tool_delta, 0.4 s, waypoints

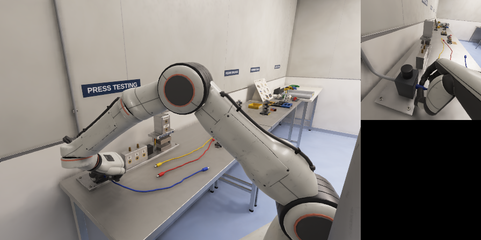R -336 488 720, -37 87 33, 67 0 74, 0, tips 25 51 154, 27 81 156, 9 64 89, -14 61 79, -32 59 72. Base. Camera 529, 0 30 95, 100 1 0

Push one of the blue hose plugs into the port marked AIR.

R500499500500500500504t500496499i499503500m500500500r500501499l501500499 B500500500
